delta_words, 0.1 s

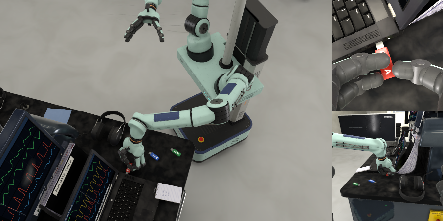R -127 1233 1130, -15 7 -99, -98 9 15, 152, tips 0 -92 177, 15 90 178, -15 90 178. L -205 1538 563, -24 89 -39, -80 4 60, 7, tips 0 18 160, 15 -6 159, -15 -17 162. Camera 2546, -1 87 50, 100 1 0

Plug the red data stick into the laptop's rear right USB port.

R right 0 L up 1 close 7t500495497i500500500m500508496
